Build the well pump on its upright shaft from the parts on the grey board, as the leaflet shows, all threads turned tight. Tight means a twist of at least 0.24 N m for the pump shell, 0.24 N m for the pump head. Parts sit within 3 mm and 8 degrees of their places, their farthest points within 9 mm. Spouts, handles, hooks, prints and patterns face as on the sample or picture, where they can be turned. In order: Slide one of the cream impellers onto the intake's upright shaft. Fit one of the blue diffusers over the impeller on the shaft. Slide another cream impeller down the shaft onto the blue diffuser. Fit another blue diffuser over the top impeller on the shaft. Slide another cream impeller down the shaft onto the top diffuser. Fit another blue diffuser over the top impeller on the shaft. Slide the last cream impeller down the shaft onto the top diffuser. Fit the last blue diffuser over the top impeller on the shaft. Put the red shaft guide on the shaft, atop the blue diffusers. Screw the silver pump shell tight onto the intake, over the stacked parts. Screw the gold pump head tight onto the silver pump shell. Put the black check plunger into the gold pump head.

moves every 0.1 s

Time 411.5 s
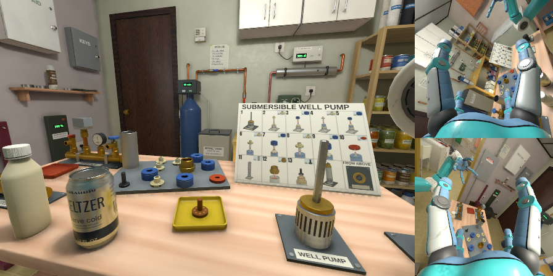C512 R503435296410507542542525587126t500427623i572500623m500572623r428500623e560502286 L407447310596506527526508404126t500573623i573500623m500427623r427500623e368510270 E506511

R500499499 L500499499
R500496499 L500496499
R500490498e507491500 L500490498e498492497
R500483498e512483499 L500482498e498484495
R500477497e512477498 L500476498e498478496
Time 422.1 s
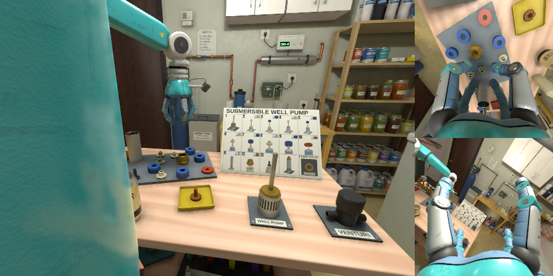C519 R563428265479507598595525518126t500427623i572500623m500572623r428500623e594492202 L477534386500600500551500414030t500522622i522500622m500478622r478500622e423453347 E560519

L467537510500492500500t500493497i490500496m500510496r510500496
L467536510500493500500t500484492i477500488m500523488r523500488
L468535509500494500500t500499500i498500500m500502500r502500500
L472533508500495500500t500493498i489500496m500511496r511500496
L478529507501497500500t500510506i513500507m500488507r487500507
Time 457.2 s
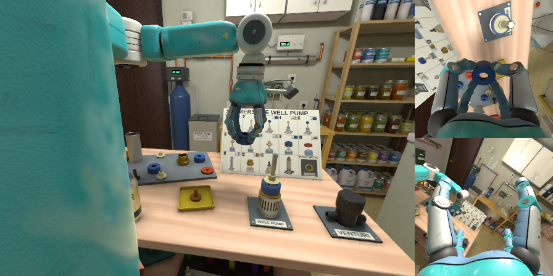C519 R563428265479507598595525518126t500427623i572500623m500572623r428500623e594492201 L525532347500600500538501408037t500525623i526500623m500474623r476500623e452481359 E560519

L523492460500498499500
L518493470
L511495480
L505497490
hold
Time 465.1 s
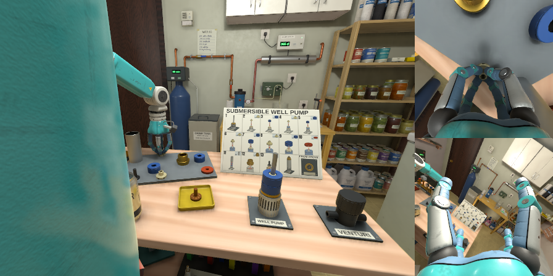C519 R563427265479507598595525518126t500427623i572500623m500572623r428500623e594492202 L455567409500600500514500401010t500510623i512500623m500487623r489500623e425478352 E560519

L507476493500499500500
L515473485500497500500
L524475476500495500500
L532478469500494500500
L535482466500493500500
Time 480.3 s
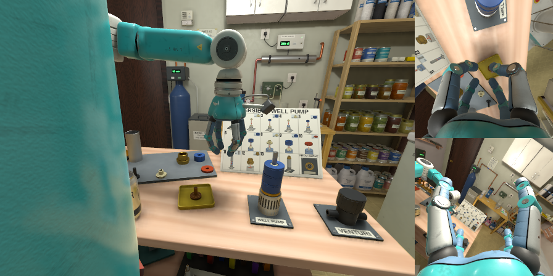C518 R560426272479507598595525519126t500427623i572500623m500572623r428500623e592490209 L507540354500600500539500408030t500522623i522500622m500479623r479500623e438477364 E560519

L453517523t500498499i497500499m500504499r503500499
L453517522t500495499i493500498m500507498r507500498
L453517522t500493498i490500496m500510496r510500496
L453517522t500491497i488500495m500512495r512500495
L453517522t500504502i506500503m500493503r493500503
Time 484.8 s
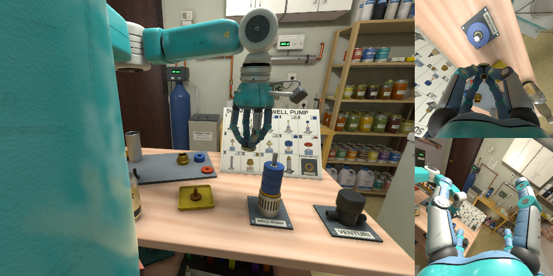C519 R563427265479507598595525518126t500427623i572500623m500572623r428500623e594491202 L525533341500600500508500400010t500512623i511500623m500488624r488500623e454484359 E560519

L528486486
L518490491
L508494495
L502498498
hold
hold
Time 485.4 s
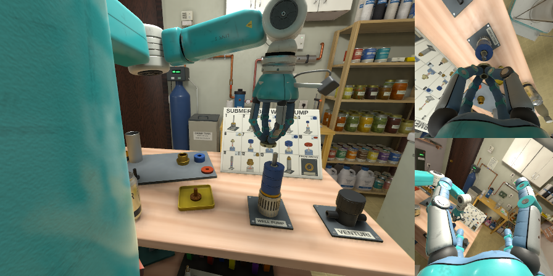C519 R563427265479507598595525518126t500427623i572500623m500572623r428500623e594491202 L534529337500600500506500400010t500512623i511500623m500488624r488500623e466485358 E560519

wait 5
L499499499
L501499497501499500500
L503499496501498501500
L504499495
L504499496501499500500
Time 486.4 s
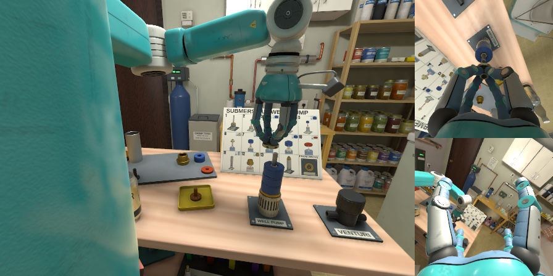C519 R563427265479507598595525518126t500427623i572500623m500572623r428500623e594491202 L535529335500600500507500400010t500512623i511500623m500488624r488500623e468486358 E560519

L503499496501498500500
L503500496
L503501496500499500500
L503502497
L501503498
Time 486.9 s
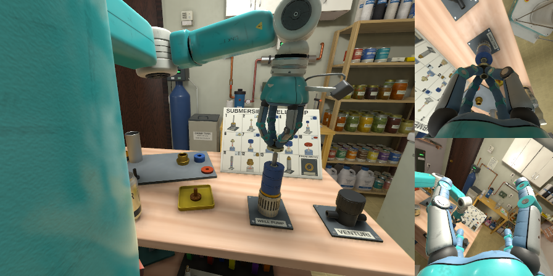C519 R563427265479507598595525518126t500427623i572500623m500572623r428500623e594491202 L537530333499600501510501400010t500512623i511500623m500488624r488500623e470487358 E560519

L500504499
L499505500
L499504500
L499503499
hold
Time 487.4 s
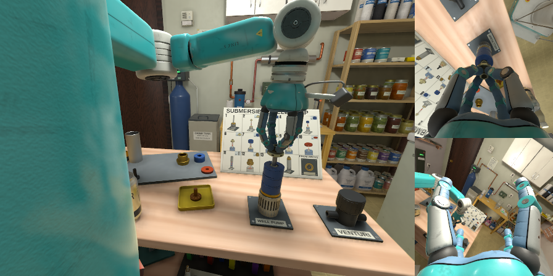C519 R563427265479507598595525518126t500427623i572500623m500572623r428500623e594491202 L537533333499600501510501400010t500512623i511500623m500488624r488500623e470488357 E560519

hold
hold
L499505500
L499512500
L499512499
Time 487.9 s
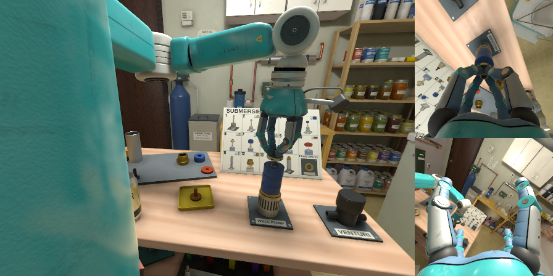C519 R563427265479507598595525518126t500427623i572500623m500572623r428500623e594491202 L537536333499600501510501400010t500512623i511500623m500488624r488500623e470490357 E560519

L499508499t500492496i488501494m499513493r512501494
L499504499t500497499i496500498m500505498r504500498
L499502500t500501500i501500500m500499500r499500500
Lt500502500i502500500m500498500r498500500
Lt500503500i503500500m500497500r497500500
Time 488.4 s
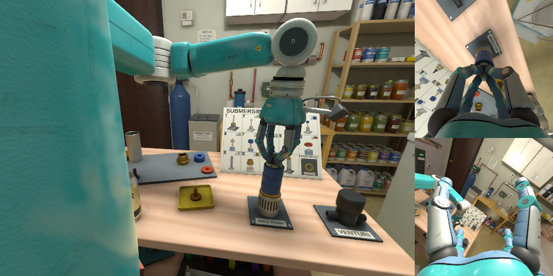C519 R563427265479507598595525518126t500427623i572500623m500572623r428500623e594491202 L537539333499600501510501400013t500513623i513500624m500486624r486500624e470491357 E560519

L499498499t500503500i503500500m500497500r497500500
hold
Li502500500m500497500
Li502500500
L499494500t500507500i508500500m500493500r493500500
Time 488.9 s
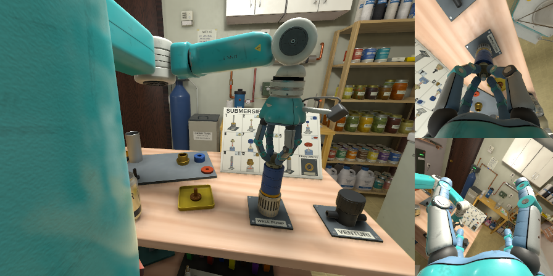C519 R563427265479507598595525518126t500427623i572500623m500572623r428500623e594491202 L537539333499600501510501400020t500516623i516500623m500483624r483500624e470491357 E560519

L499486501t500515500i516500500m500485500r485500500
L495481507t500517500i517500500m500484500r483500500
L487482517500501500500m500487500
L480488528500504500500m500493499
L473496537500506500500
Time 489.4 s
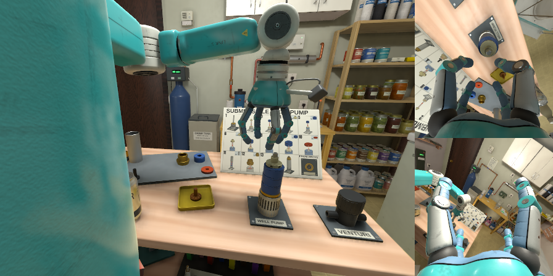C519 R563427265479507598595525518126t500427623i572500623m500572623r428500623e594491202 L531531343500600501506501400054t500534624i534500623m500466624r466500624e463485359 E560519

L470502543500507500500
L469505545500509500500
L469506545500510500500
L469507544499510500500
L469507544499510500500
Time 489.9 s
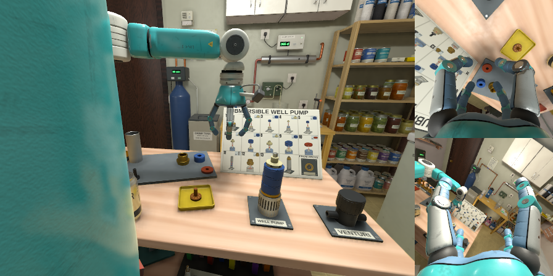C519 R563427265479507598595525518126t500427623i572500623m500572623r428500623e594491202 L514535368500600500489500401055t500534624i534500623m500466623r465500624e444478358 E560519

L469506544500510501500
L469507544500511501500
L469509544500510500500
L471515541500509500500
L474525536500509500500
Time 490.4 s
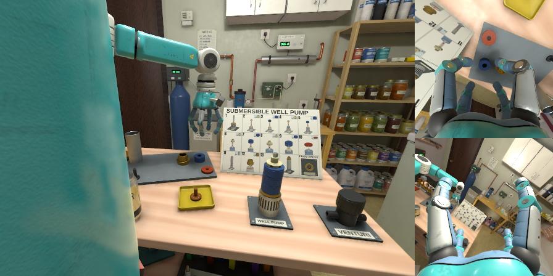C519 R563427265479507598595525518126t500427623i572500623m500572623r428500623e595491202 L498542392500600500471500404055t500534624i534500623m500466623r465500624e436476356 E560519

L481535527500508500500
L488541516500506500500
L494537507501504500500
L498527502
L500514500
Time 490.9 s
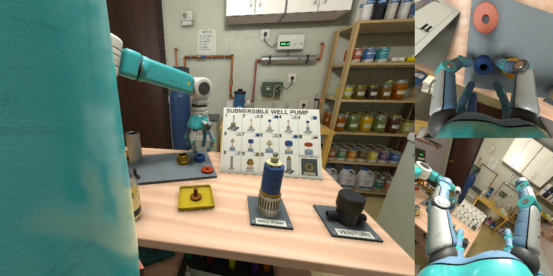C519 R563427265479507598595525518126t500427623i572500623m500572623r428500623e594491202 L494561398500600500463500407055t500534624i534500623m500466623r465500624e438486356 E560519

L499505499500500500500
hold
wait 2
L500498500
L500499500
L500504501
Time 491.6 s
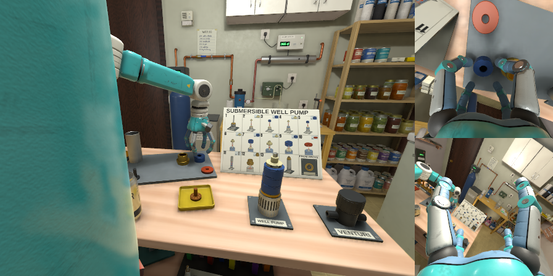C519 R563427265479507598595525518126t500427623i572500623m500572623r428500623e594491202 L494562398500600500463500407055t500534624i534500623m500466623r465500624e438487356 E560519

L500510502t500495500i495500500m500504500r505500500
L500512501t500494500i494500500m500505500r506500500
L500511500t500494500
L499508500t500494500i494500500m500505500r506500500
L499505500500500500500t500494500i494500500m500505500r506500500
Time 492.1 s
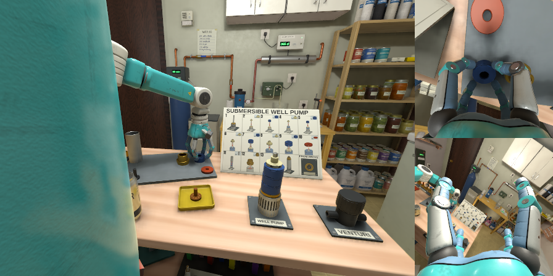C519 R563427265479507598595525518126t500427623i572500623m500572623r428500623e594491202 L494568399500600500463500407042t500527624i528500623m500471623r472500624e440490356 E560519

L500503500t500494500i494500500m500505500r506500500
Lt500499500i497500500m500502500r501500500
Lt500495498i493500497m500506498r507500497
Lt500491495i487500494m500513495r514500494
L499500499t500487494i482500492m500517493r519500492
hold
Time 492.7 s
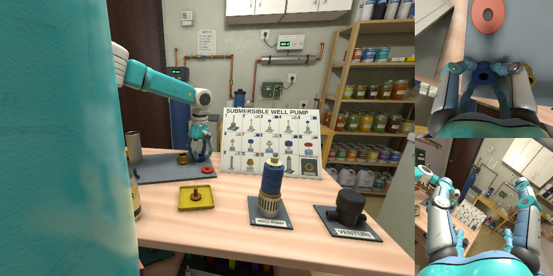C519 R563427265479507598595525518126t500427623i572500623m500572623r428500623e594491202 L494569399500600500463500407037t500523623i525500623m500474623r475500623e441491356 E560519

L499498500r517500493
L500492500t500489496
L500483500
L500471499500498500500
L501461497500495500500
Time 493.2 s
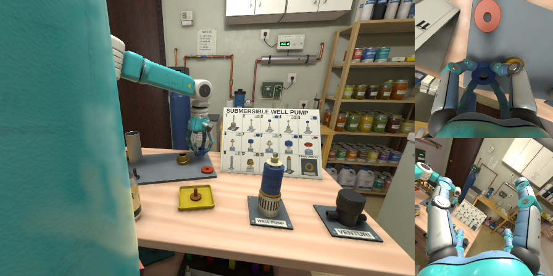C519 R563427265479507598595525518126t500427623i572500623m500572623r428500623e594491202 L494562399500600500464500407037t500523623i525500623m500474623r475500623e439487356 E560519

L506456490500492500500
L511455481500489500500
L517463471500487500500
L521473464500485500500
L524481459500484500500
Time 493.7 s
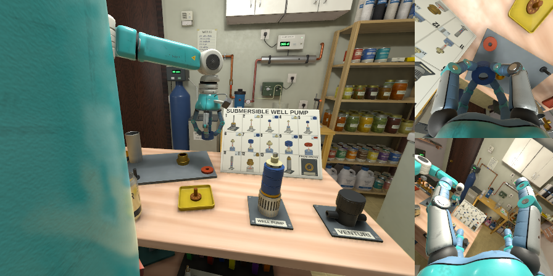C519 R563427265479507598595525518126t500427623i572500623m500572623r428500623e595491202 L503541384500600500488500401037t500523623i525500623m500474623r475500623e437477356 E560519

L526486457500483500500
L526488456500483499500
L526489456500483499500
L526489456500483500500
L526489456500483500500
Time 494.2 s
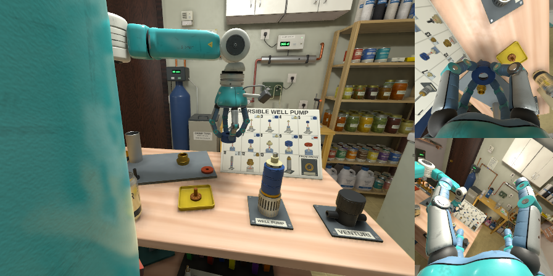C519 R563427265479507598595525518126t500427623i572500623m500572623r428500623e595491202 L517535360500600500520500402037t500523623i525500623m500474623r475500623e444479358 E560519

L526488456500485500500
L526488456500487499500
L524489459500490499500
L521491464499492500500
L516493473
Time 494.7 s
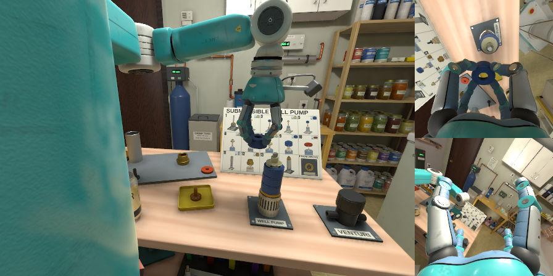C519 R563427265479507598595525518126t500427623i572500623m500572623r428500623e594491202 L529530340500600500538500408037t500523623i525500623m500474623r475500623e460484359 E560519

L510495482
L504496491
hold
hold
hold
L504499498
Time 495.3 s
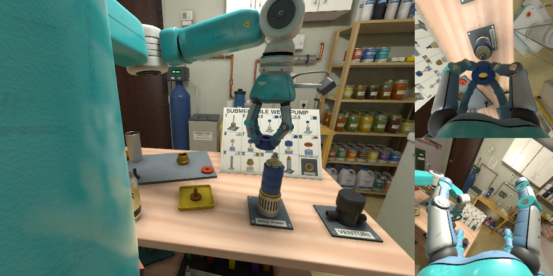C519 R563427265479507598595525518126t500427623i572500623m500572623r428500623e594491202 L532529335500600500539500408037t500523623i525500623m500474623r475500623e465485359 E560519

L509500496
L512501495
L511502496
L506506497
L502510499
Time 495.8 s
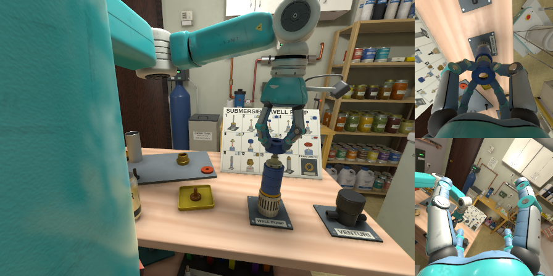C519 R563427265479507598595525518126t500427623i572500623m500572623r428500623e594491202 L537531333500600499539500408037t500523623i525500623m500474623r475500623e470488358 E560519

L500514499
L499516499
L499512499
L499507500t500491497i487500496m500512496r513500496
L499504500t500497499i496500499m500504499r504500499
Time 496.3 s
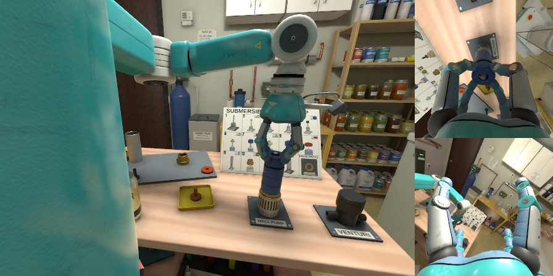C519 R563427265479507598595525518126t500427623i572500623m500572623r428500623e594491202 L538538333500600499539500408037t500524623i525500623m500474623r475500623e470491357 E560519

Lt500501500i501500500m500499500r499500500
Lt500502500i502500500m500498500r498500500
L500498499501500500500t500503500i503500500m500497500r497500500
Lt500503500i503500500m500497500r497500500
hold
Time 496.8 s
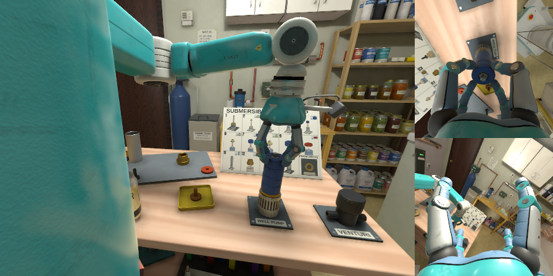C519 R563427265479507598595525518126t500427623i572500623m500572623r428500623e594491202 L538539333500600500539500408042t500527623i528500623m500471623r472500623e470491357 E560519

L499499500t500503500m500499500
L499496500t500504500i503500500m500499500r497500500
L499488500i503500500m500499500
L496482504
L490484512500502500500t500501500m500499500
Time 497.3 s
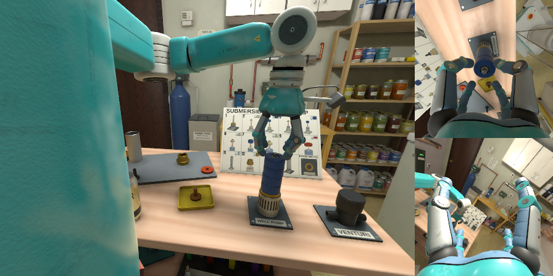C519 R563427265479507598595525518126t500427623i572500623m500572623r428500623e594491202 L537534335500600500539500408050t500532623i532500623m500468623r468500623e469489357 E560519

L482490521500506500500
L474500530499511500500
L470507535499515500500
L469511536500517500500
L471512535500518500500
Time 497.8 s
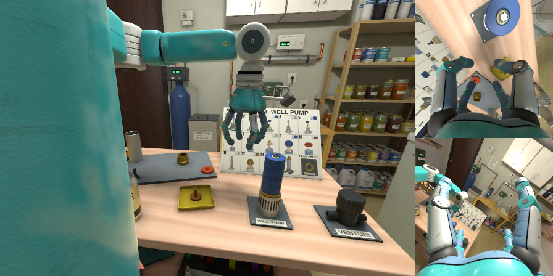C519 R563427265479507598595525518126t500427623i572500623m500572623r428500623e595491202 L522537352500600500514500401051t500532623i532500623m500468623r468500623e452483359 E560519

L472512533500518500500
L473512532500518500500
L473512532500519500500
L473516532500519500500
L474524531500518500500
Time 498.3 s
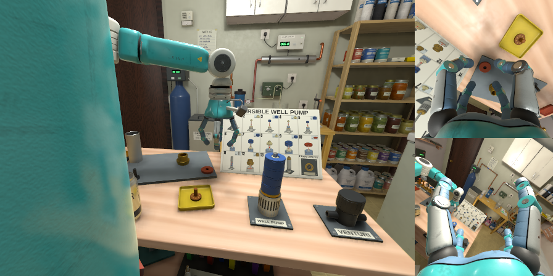C519 R563427265479507598595525518126t500427623i572500623m500572623r428500623e594491202 L508545370500600500480500402051t500532623i532500623m500468623r468500623e438479357 E560519

L477531527500516500500
L483537519500513500500
L490536510500509500500
L495527504
L498516501501501500500
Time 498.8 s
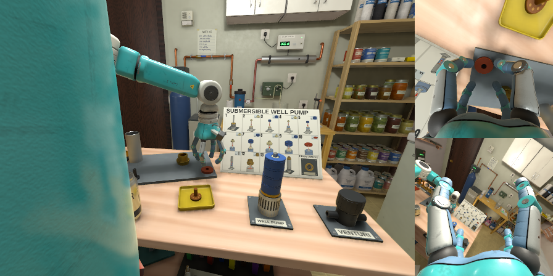C519 R563427265479507598595525518126t500427623i572500623m500572623r428500623e594491202 L501563378500600499463500407051t500532623i532500623m500468623r468500623e436485356 E560519

L499507500
hold
hold
L500505500
L500512501
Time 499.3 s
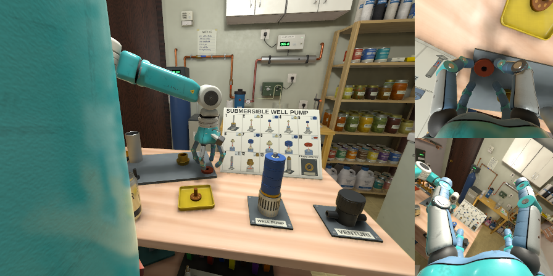C519 R563427265479507598595525518126t500427623i572500623m500572623r428500623e594491202 L501565378500600500463500407051t500532623i532500623m500468623r468500623e437487356 E560519

L499513500500501500500
L499510499
hold
L500500500
L500499500
hold
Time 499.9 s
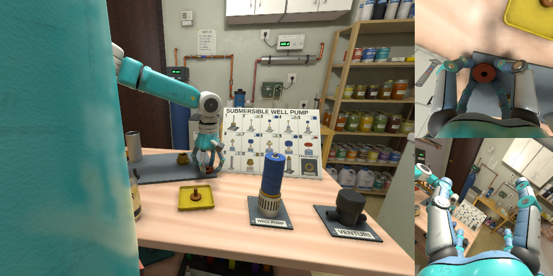C519 R563427265479507598595525518126t500427623i572500623m500572623r428500623e594491202 L501570379500600500463500407051t500532623i532500623m500468623r468500623e438490356 E560519

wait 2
L500500500
hold
L499500499
L499500499
L499500500
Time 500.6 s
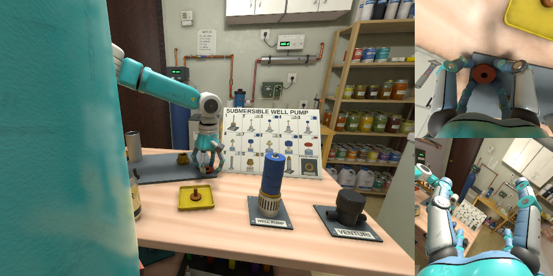C519 R563427265479507598595525518126t500427623i572500623m500572623r428500623e594491202 L501571378500600500463500407051t500532623i532500623m500468623r468500623e438490356 E560519

L500500500
L500501500
L499499500
Li501500500
hold
Li501500500
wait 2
Lt500495500i496500500m500504500r505500500
Lt500494500i495500500m500505500r506500500
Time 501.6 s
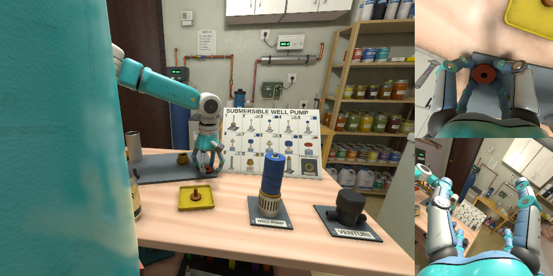C519 R563427265479507598595525518126t500427623i572500623m500572623r428500623e594491202 L501571379500600500463500407049t500531623i532500623m500468623r468500623e438490356 E560519

hold
Lt500494500i495500500m500505500r506500500
Lt500494500i495500500m500505500r506500500
Lt500499500i495500500m500501500r503500500
Li498500500m500500499r501500499
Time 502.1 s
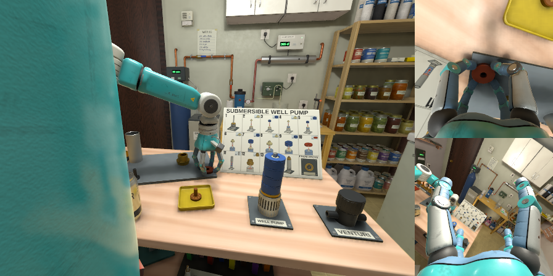C519 R563427265479507598595525518126t500427623i572500623m500572623r428500623e595491202 L501571379500600500463500407039t500525624i526500624m500473624r474500624e438490356 E560519

Lt500494498i495500498m500507498r507500497
Lt500492497i493500497m500509497r509500496
Lr509500497
hold
Lt500494498
hold
L500497500
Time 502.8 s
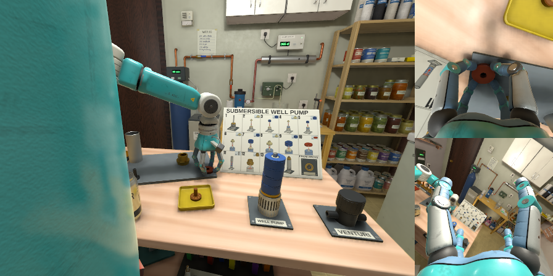C519 R563427265479507598595525518126t500427623i572500623m500572623r428500623e594491202 L501571379500600500463500407037t500524623i526500623m500473623r475500623e438490356 E560519

L500492500
L500484499500499500500
L503473495500497500500
L506465491500494500500
L512464483500489500500
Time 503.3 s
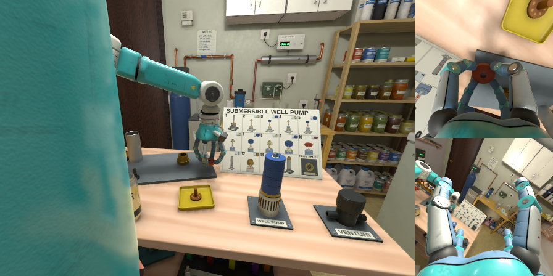C519 R563427265479507598595525518126t500427623i572500623m500572623r428500623e595491202 L503561376500600500467500406037t500524623i526500623m500473623r475500623e437484356 E560519

L518465475500485500500
L520471472500483500500
L520476472500482500500
L519479473500482500500
L519480473500482500500
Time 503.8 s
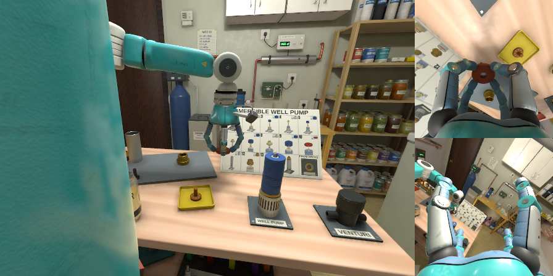C519 R563427265479507598595525518126t500427623i572500623m500572623r428500623e594491202 L513546362500600500498500400037t500524623i526500623m500473623r475500623e442482357 E560519

L519480472500482500500
L520479471500482500500
L522478469500482500500
L523477468500483499500
L523479468500486499500
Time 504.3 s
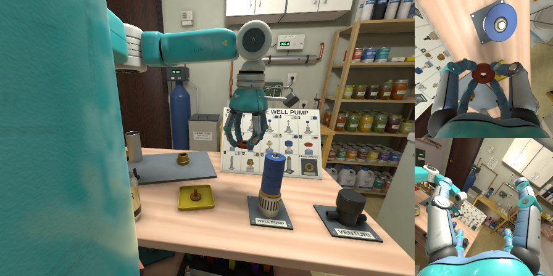C519 R563427265479507598595525518126t500427623i572500623m500572623r428500623e594491202 L525534346500600500531500405037t500524623i526500623m500473623r475500623e454484359 E560519

L520483470500490500500
L515492478
L509499486
L504501493
hold
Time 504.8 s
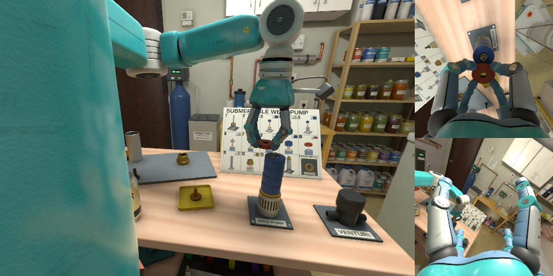C519 R563427265479507598595525518126t500427623i572500623m500572623r428500623e594491202 L532531335499600500539500408037t500524623i526500623m500473623r475500623e465487358 E560519

hold
hold
L500499500
L502499499
L504499497501500500500
L505499497
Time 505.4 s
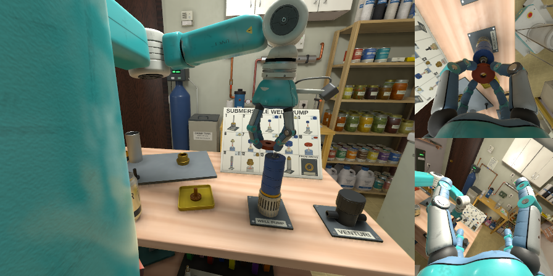C519 R563427265479507598595525518126t500427623i572500623m500572623r428500623e594491202 L534531335500600501539501408037t500524623i526500623m500473623r475500623e466487358 E560519

L505499498
L504499498
L504499497
L504500497
L504501498
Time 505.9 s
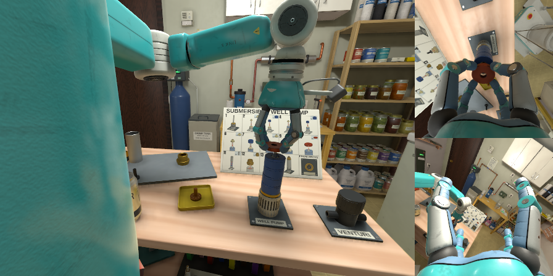C519 R563427265479507598595525518126t500427623i572500623m500572623r428500623e594491202 L537532334499600501539501408037t500524623i526500623m500473623r475500623e469488358 E560519

L504501498
L502502499i494499498m499508498r508499498
L500504499
L499505499
L499504500
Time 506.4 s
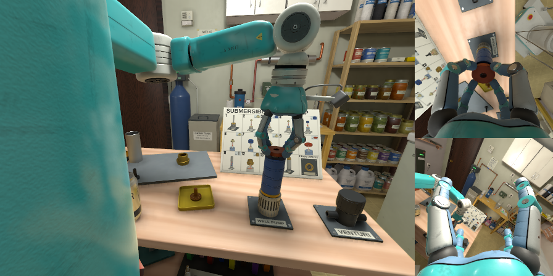C519 R563427265479507598595525518126t500427623i572500623m500572623r428500623e594491202 L538534333499600501539501408037t500524623i526500623m500473623r475500623e470490357 E560519

L499503500
hold
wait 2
L499499500
L499500500t500496498i495499498m499506498r506499498
Lt500499500i498500500m500502500r502500500
